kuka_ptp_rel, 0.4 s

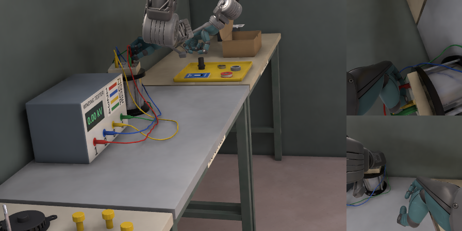R joints -32 84 -63 127 -70 -52 165, 132 -282 943, 14 46 -88, 95 -30 0, 12, tips 17 28 106, 17 67 108, 6 43 74, -10 40 66. L joints 11 -6 -86 76 -61 -87 23, 340 -116 970, 66 63 -41, -70 71 -3, 0, tips 15 -36 105, 18 -56 108, 6 -45 63, -10 -43 56. Torso joints 574. Base. Camera -438 1825 1422, 29 -90 -31, -96 -28 -9

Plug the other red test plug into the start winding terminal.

R: PTP_REL {A1 0.03, A2 0.06, A3 0.04, A4 0.09, A5 0.08, A6 0.01, A7 -0.05}
R: GRIP(11.7)
L: PTP_REL {A1 0.32, A2 0.03, A3 0.45, A4 1.59, A5 0.29, A6 -0.34, A7 -1.54}
L: SET_thumb({thumb_x -0.4, thumb_y -1.0, thumb_z -0.5})
